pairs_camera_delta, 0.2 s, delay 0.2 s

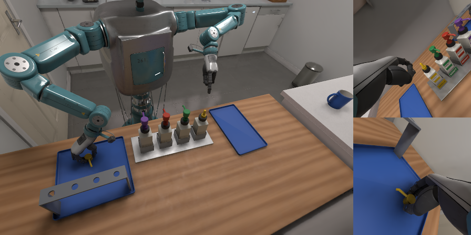R -384 173 723, -10 66 74, -81 38 -44, 23, tips 15 26 125, 24 63 126, 6 64 126. L 144 -149 787, -5 83 56, -19 -55 81, 0, tips 32 -78 95, 29 -110 121, 5 -40 64. Base. Camera 710, 10 -66 -75

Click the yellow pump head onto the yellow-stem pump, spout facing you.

R: position x=+5 y=-5 z=-8 rotation rx=+0.3 ry=-1.6 rz=-1.9 grip=-18 thumb thumb_x=+2 thumb_y=+19 thumb_z=-5 index index_x=-1 index_y=-8 index_z=-3 middle middle_x=+0 middle_y=-9 middle_z=-4 | L: thumb thumb_x=+0 thumb_y=+0 thumb_z=+0 index index_x=-1 index_y=+0 index_z=+0 middle middle_x=+0 middle_y=+0 middle_z=+0 | base forward=+0 left=+0 turn_left=+0.0
